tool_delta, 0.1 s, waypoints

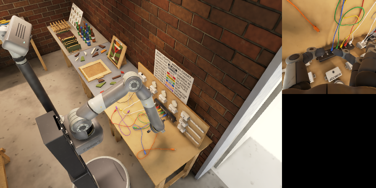R 150 1308 851, 13 80 59, -55 -44 71, 24, tips 0 -24 158, 30 116 164, 0 22 160, -30 116 164. Base. Camera 2280, 0 74 67, 100 0 0

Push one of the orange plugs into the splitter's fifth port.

R500501500501500499503t500498500i500508493m500502500r500508493 B500500500
